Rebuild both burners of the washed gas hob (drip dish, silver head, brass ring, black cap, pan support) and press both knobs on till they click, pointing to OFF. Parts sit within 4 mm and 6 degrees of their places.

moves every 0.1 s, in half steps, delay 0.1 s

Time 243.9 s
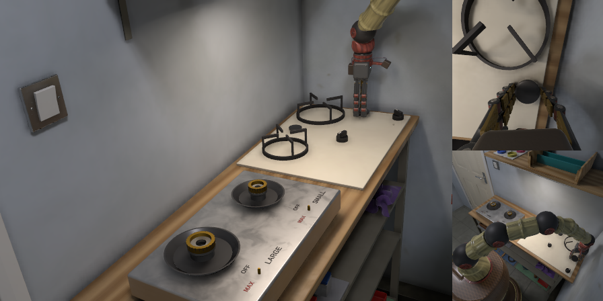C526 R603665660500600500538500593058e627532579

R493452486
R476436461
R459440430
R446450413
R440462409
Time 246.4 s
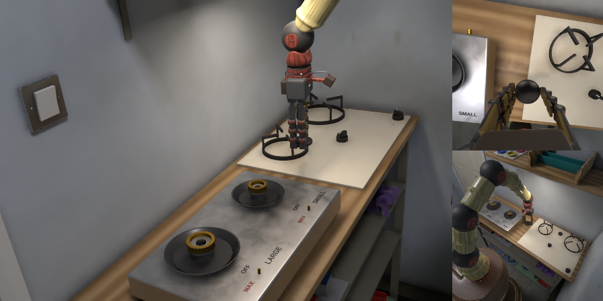C526 R532639552501600501538499592058e594493517

R440484407
R440484409
R438484409
R438484409
R438484409
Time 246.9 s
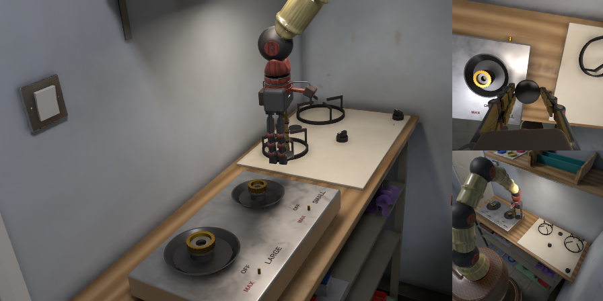C526 R516636527501600501538499593058e587494504

R440484407
R440484407
R440482409
R442484409
R440484409
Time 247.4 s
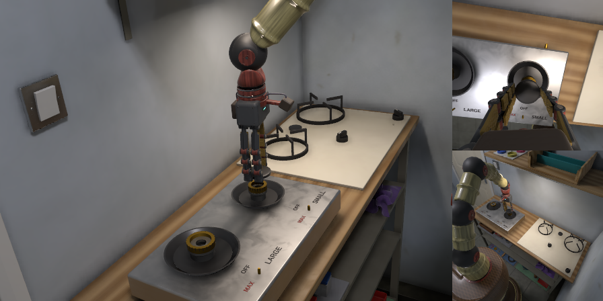C526 R499633502501600501538499593058e580497491

R440484409
R440484407
R440484407
R440486407
R442490409
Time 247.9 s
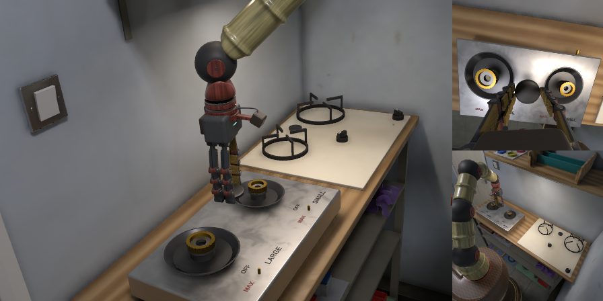C526 R483630477501600501538499593058e571504479

R444494411
R452502424
R463512438
R480520465
R493520488
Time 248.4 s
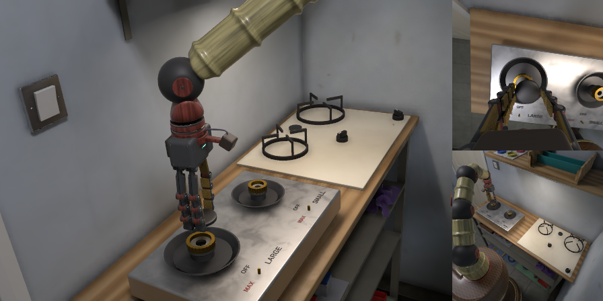C526 R468631455501600501538499593058e563516468

hold
R504498502
hold
hold
Re488508499
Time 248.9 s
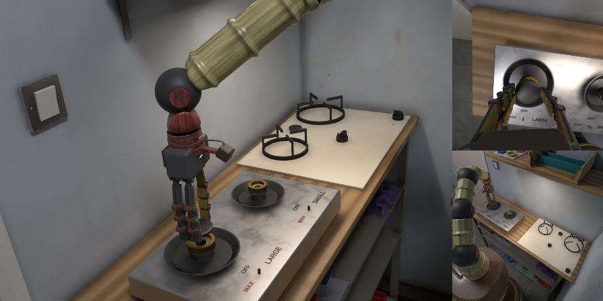C526 R467634453500600500538500593058e561519467

hold
R504502502
R506512504
R508520506
R506522504
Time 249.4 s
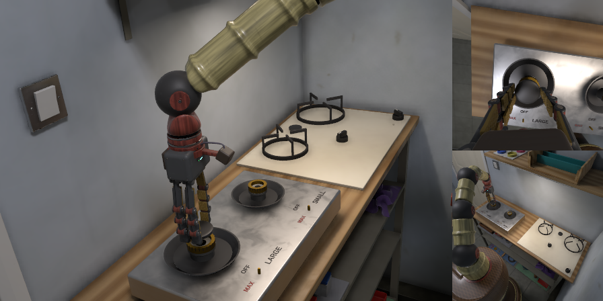C526 R467636453500600500538500593058e561519467

R504516502
R504510500500500502500
R504504500
hold
hold
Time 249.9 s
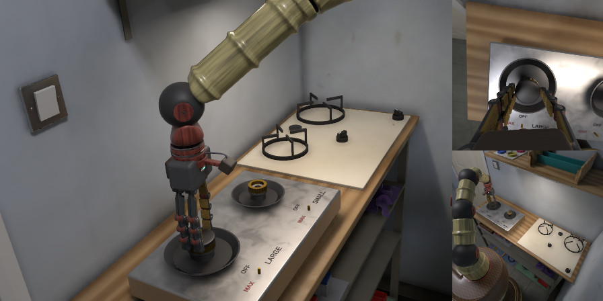C526 R467641454499600500538500593058e560521467

R504500500500500500513
hold
hold
hold
hold
hold
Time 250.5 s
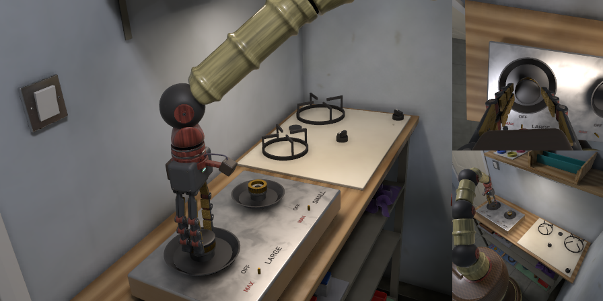C526 R467642454500600500538500593068e560521467

hold
hold
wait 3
R506494504
hold
hold
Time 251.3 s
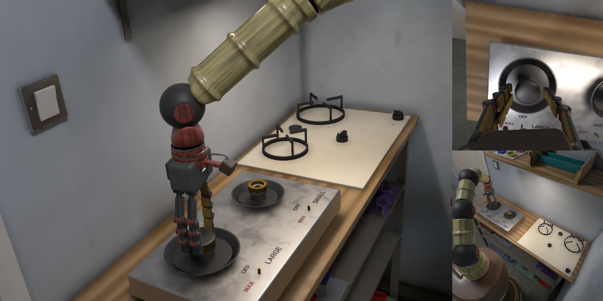C526 R468642454500600500538500593072e560521467

hold
R504476504
R507454512
R518444541
R533452572
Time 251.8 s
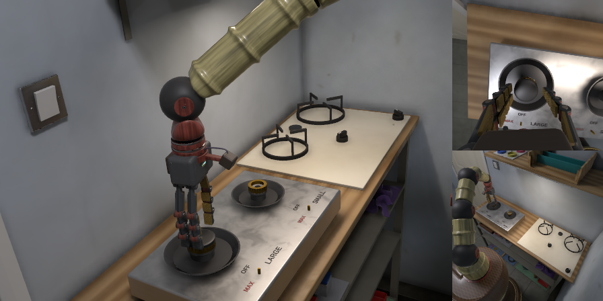C526 R468637455499600500538500593072e561518468

R539470594
R541484600498502500488
R545498602
R543502602500500498500
R545506602
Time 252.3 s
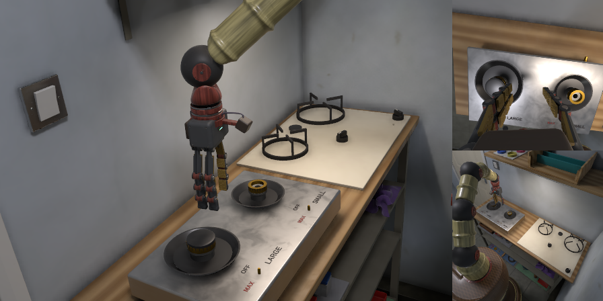C526 R477631479499600499539501592072e568507480

R545508602
R545506604502500500500
R543506604
R545506604
R545506602
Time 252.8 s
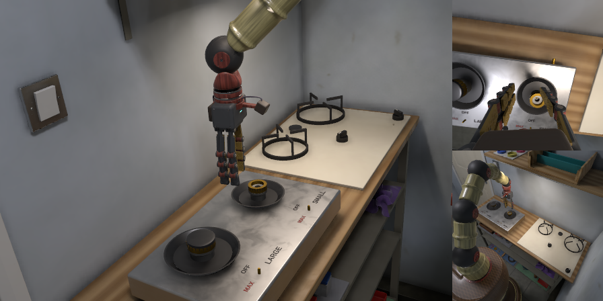C526 R488634506499600499538501592060e573503494

R543506602
R545508602
R545508604
R543506604
R543506602
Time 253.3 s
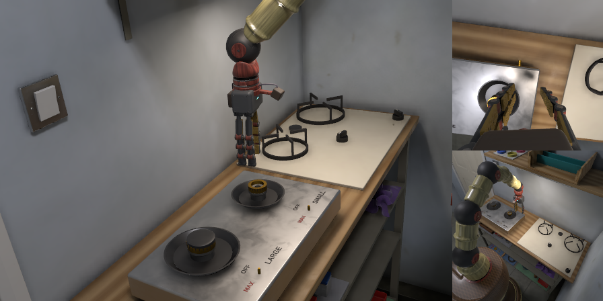C526 R499637534500600499538501592060e578502508

R543506602
R543508604
R545508604
R545508602
R543506602
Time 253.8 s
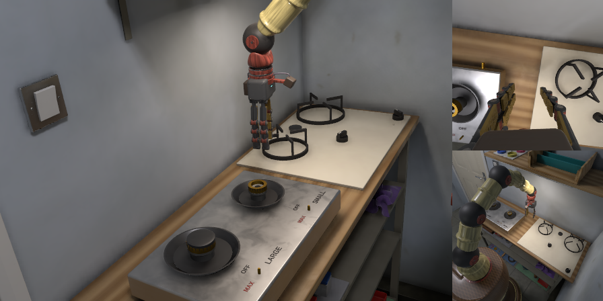C526 R510640562500600499538501592060e582505523

R543506602
R545506602
R543508604
R545508602
R543508602
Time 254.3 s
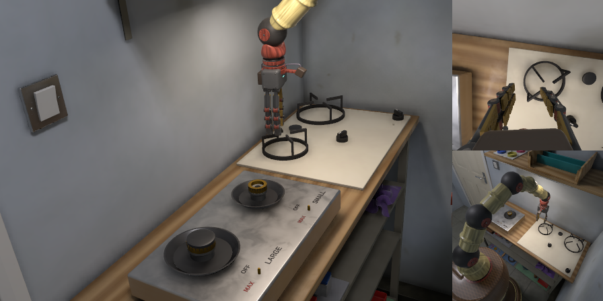C526 R521643590500600499538501592060e587510537

R543508602
R543510602
R543510600
R543514598
R539518596
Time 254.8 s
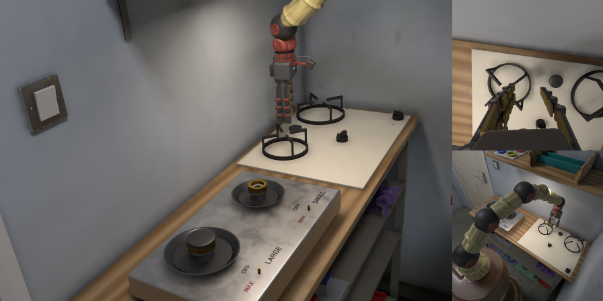C526 R532646618500600499538501592060e592519553

R534524580
R527526561
R516528533
R505522512
R502512500
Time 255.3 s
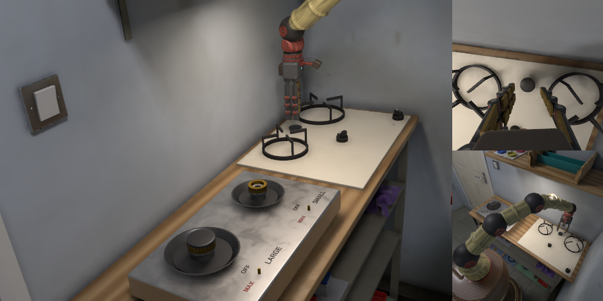C526 R540653637500600499538501592060e595532564

hold
hold
hold
R500496496
hold
R498496494
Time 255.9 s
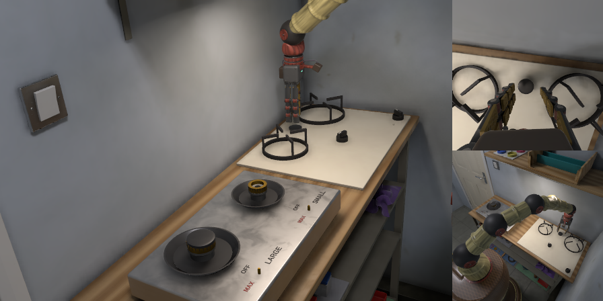C526 R540655638500600500538500592060e595533564

R498496492
hold
R500494496
hold
hold
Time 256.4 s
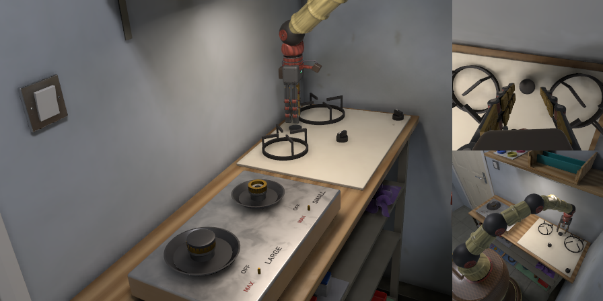C526 R540655637500600500538500592060e595533564

R500510496
R500524496
R500534494
R500532496
R502524498
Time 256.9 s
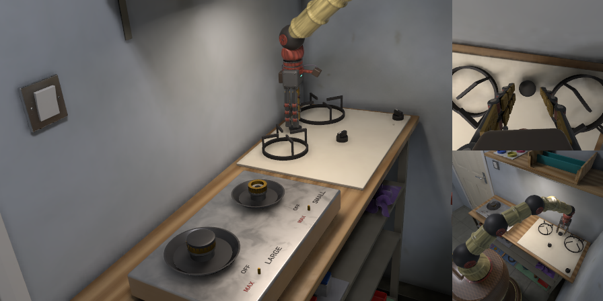C526 R540660637500600499538501592060e594536565

R502516498
hold
hold
hold
R502496496502500498480
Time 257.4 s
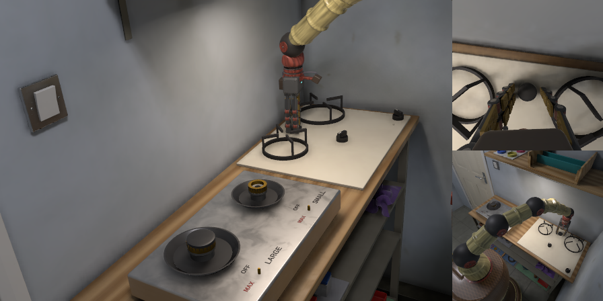C526 R540664637500600500538500592060e593539566

hold
R500496496500500500500
hold
hold
hold
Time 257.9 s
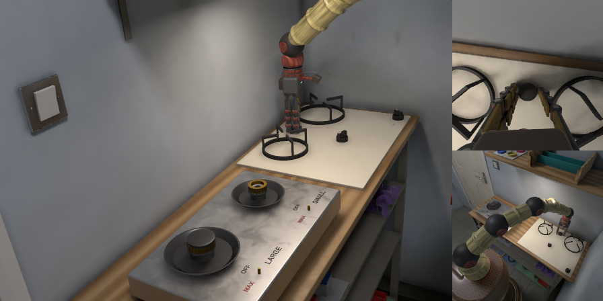C526 R540665637500600500538500592045e593539565

hold
R500496498500500500493
R500496498500500500504
hold
hold
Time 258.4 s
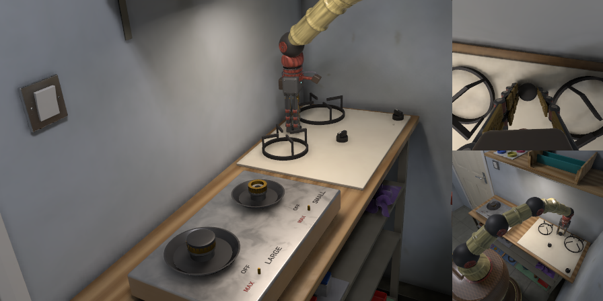C526 R540665637500600500538500592044e593539565

R502496496
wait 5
R502496498
hold
hold
hold
R500474494
R499450488
R492424468
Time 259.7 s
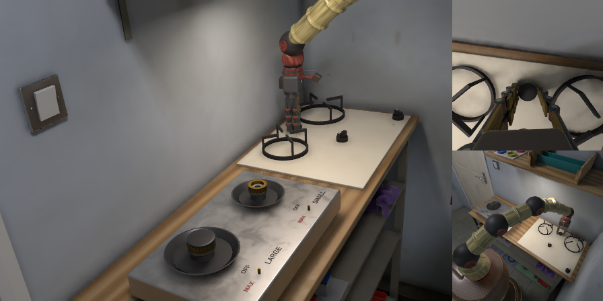C526 R540662637500600500538500592044e593538565

R485418439
R474428415
R469444400
R467462394
R467470394
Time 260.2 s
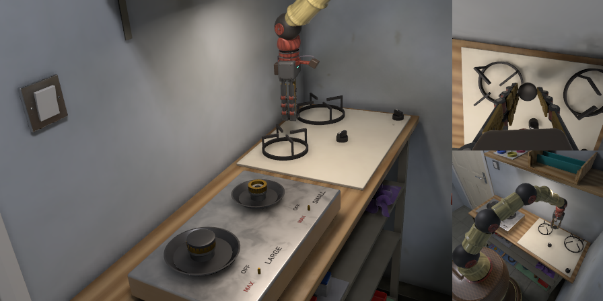C526 R534645617500600501538499592044e593519553

R467476392
R467478390
R467478388
R469480388
R469478390
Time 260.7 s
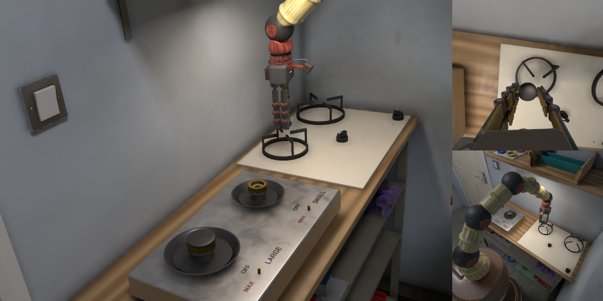C526 R525640589500600501538499592044e590507537

R469480392
R467478392
R467478392
R469480392
R469480394
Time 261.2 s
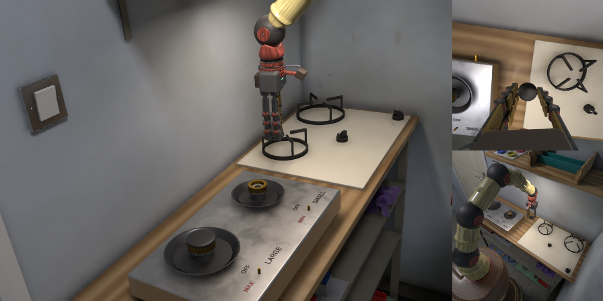C526 R516635559500600501538499592044e587500521

R469480394
R469480394
R469480392500500502500
R469480392
R471484392
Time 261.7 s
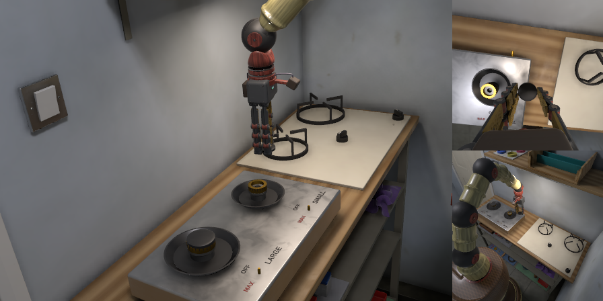C526 R507631530500600501538499592044e585495506

R471490396
R472498411
R479508429
R490518457
R499522482
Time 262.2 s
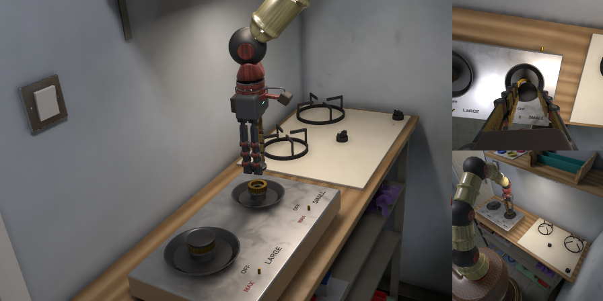C526 R500632506500600501538499592044e582496494

R502512498
R502500502
Re482502505
hold
hold
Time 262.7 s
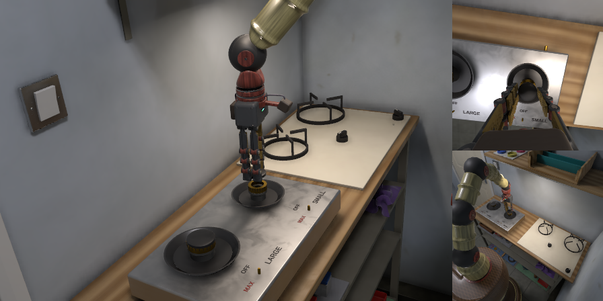C526 R500634505500600501538500592044e580497493

R504508500
R504520502
R504524502
R502520502498500500500
R502514500
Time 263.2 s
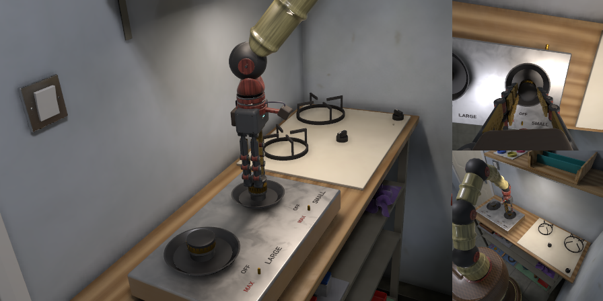C526 R500639506500600500538500592044e578499493

R504508500
hold
hold
R504500500500500500513
hold
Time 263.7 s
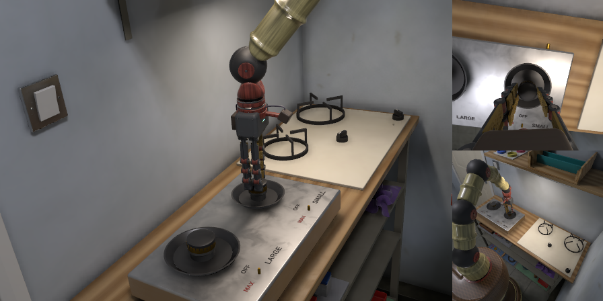C526 R500641506500600500538500592044e577501494

hold
hold
R502496500
hold
hold
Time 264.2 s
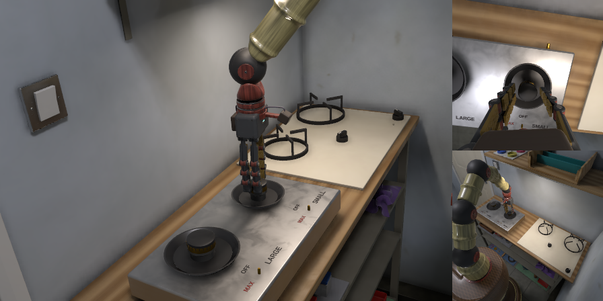C526 R500642506500600500538500592058e576501494

hold
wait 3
R504496504
hold
hold
hold
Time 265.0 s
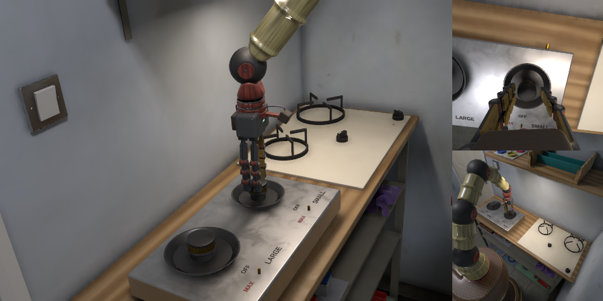C526 R500641506500600500538500592058e576501494

R504474504
R509452512500498500500
R522444541500496500500
R539454572500494500467
R547468596500492500500
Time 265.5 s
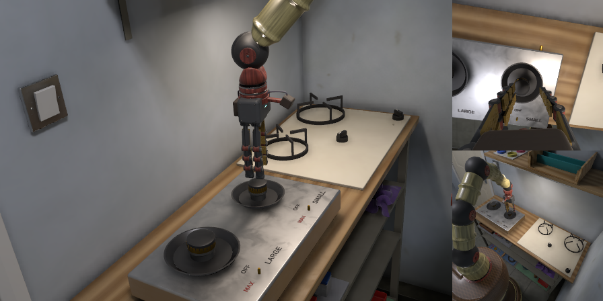C526 R503633512500600500536500593058e581496495

R553482603500490500500
R553494605500488500500
R553498603502488500500
R553502603502488498500
R553502603502488498500
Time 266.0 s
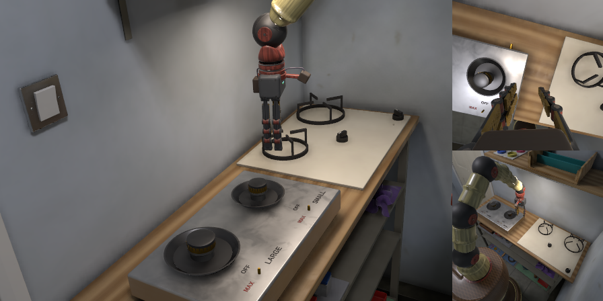C526 R516630539500600499527501596047e589492508

R553504605502488500500
R553504605502488500500
R553504605502488500500
R553502603502488500500
R553502603502486500500
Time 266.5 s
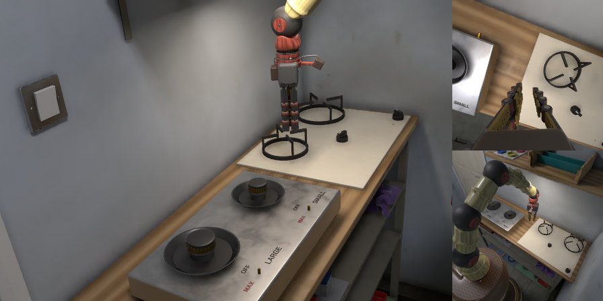C526 R529632567500600499516501599025e595494522

R553502603502486500500
R553504605500486500500
R553504605500488498500
R551502605502488500500
R551502601502486500500
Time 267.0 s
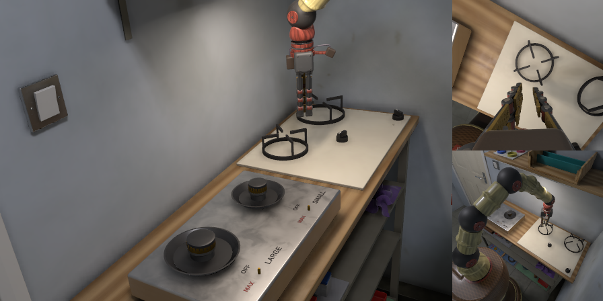C526 R543634595500600498503502600025e600498536

R551504601502486500500
R551502601502488500500
R551502603502488500500
R551502601502488498500
R551504601504488498500
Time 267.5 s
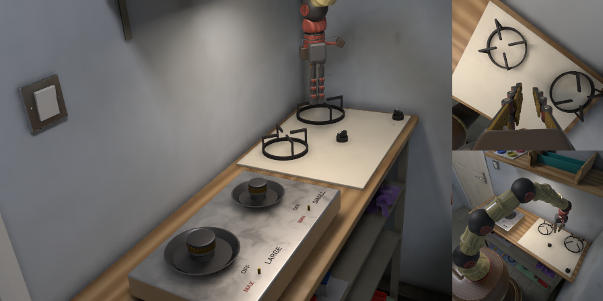C526 R556635623500600498491502600025e606506551

R551502601504488500500
R551504599502488500500
R551504601502490500500
R549510598502490500500
R547512596502490500500
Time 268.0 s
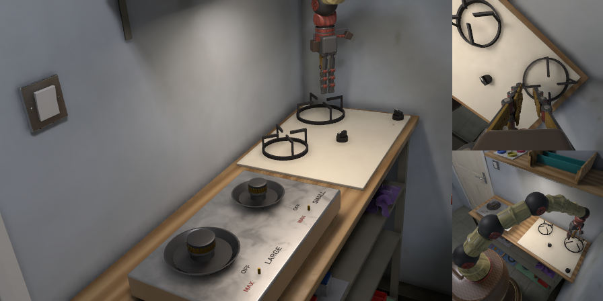C526 R570637651500600499481501598025e612518567

R542520582502492500500
R533524564502494500500
R520526535
R507522512
R502512500504500500500
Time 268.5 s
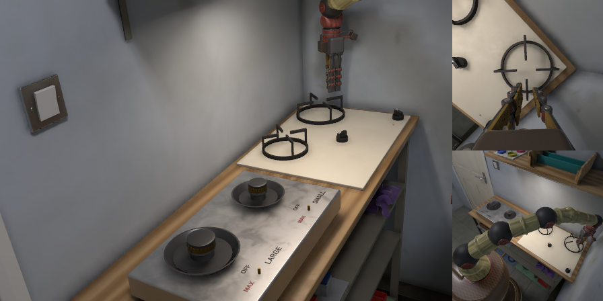C526 R578644669500600498475502597025e616535578

hold
hold
hold
hold
hold
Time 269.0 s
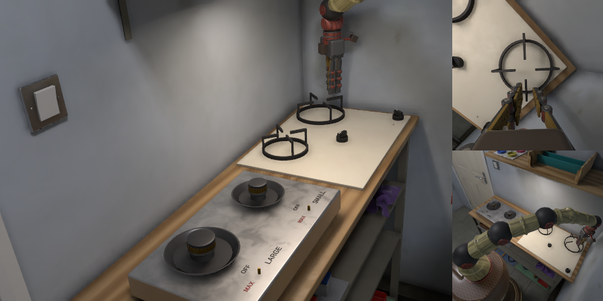C526 R578645669500600500475500597025e616536579

R500496494
R498496492
hold
hold
hold
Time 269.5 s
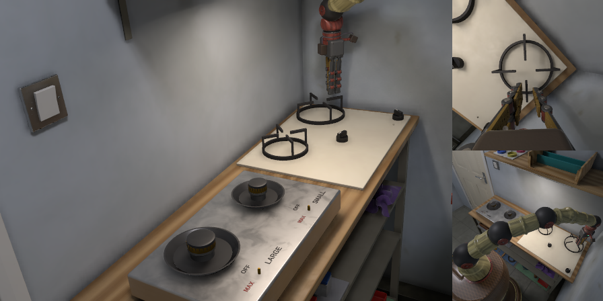C526 R578645669500600500475500597025e616536578

R500516492
R501534488
R501540488
R500528496
R500512498
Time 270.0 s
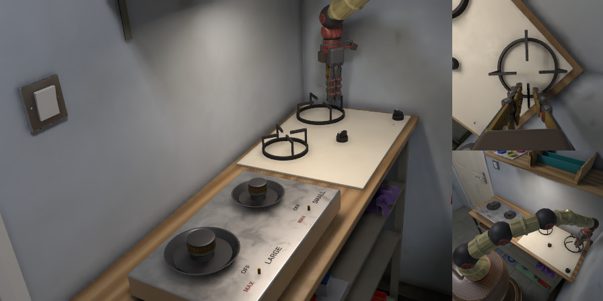C526 R578653668500600500475500597025e615539579

hold
hold
R500494494500500500476
R500496496
hold
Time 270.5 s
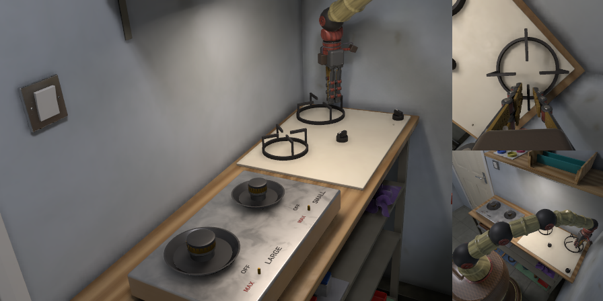C526 R578654667500600500475500597025e615540579

hold
hold
hold
hold
hold
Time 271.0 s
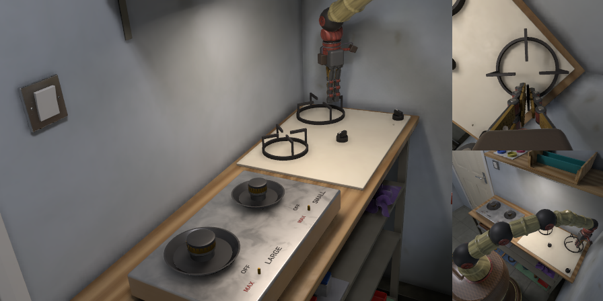C526 R578654668500600500475500597006e615540579

hold
hold
hold
hold
hold
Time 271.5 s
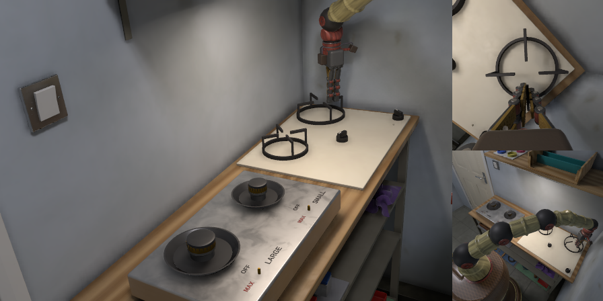C526 R578654668500600500475500597005e615540579

hold
R500472494
R497448488
R486422467
R473414439
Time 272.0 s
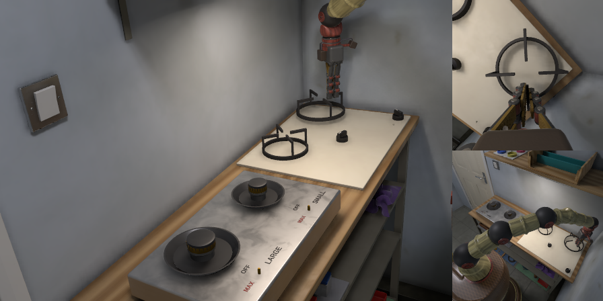C526 R577648666500600500475500597005e615537578

R462424416
R457444404
R453466398
R451474400
R453478398
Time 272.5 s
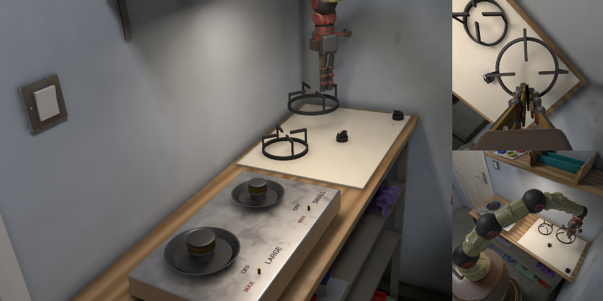C526 R566634643500600501475500597005e611515564

R453480394
R451482394
R451482394
R451482396
R451482396
